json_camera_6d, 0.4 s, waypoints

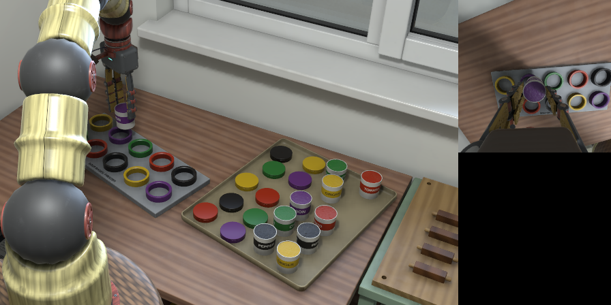R -272 -117 1795, -1 81 59, 70 43 -57, 49. Base. Camera 1117, 2 -80 -60
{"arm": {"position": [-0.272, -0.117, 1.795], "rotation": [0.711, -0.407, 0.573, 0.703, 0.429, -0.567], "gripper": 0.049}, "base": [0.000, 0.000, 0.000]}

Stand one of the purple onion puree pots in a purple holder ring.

{"arm": {"position": [-0.284, -0.108, 1.809], "rotation": [0.710, -0.412, 0.571, 0.704, 0.441, -0.556], "gripper": 0.047}, "base": [0.000, -0.001, 0.000]}
